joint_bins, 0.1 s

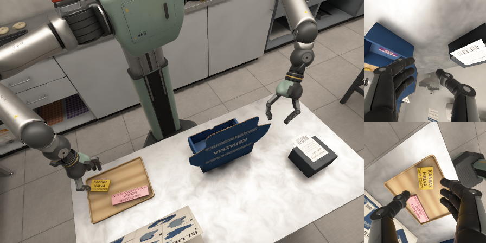R joints 109 85 -126 110 -74 -5 -32, 385 -487 108, 0 0 -100, -83 55 0, 63, tips 0 -41 145, 23 39 147, 0 39 147, -23 39 146. L joints 85 62 -101 95 -41 14 -22, 611 252 156, 30 -54 -78, 85 53 -3, 44, tips 0 32 145, 23 -30 147, 0 -30 147, -23 -30 146. Torso joints 836. Base. Camera 896 -281 867, -56 24 -80, 52 85 -11

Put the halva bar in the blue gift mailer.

123 122 121 123 138 126 129 128 128 128 128 128 128 128 128 128 128 128 128 128 130 128 129 129 126 129 129 90 128 128 128 128 128 128 128 128 128 128 128 128 123 128 128 128
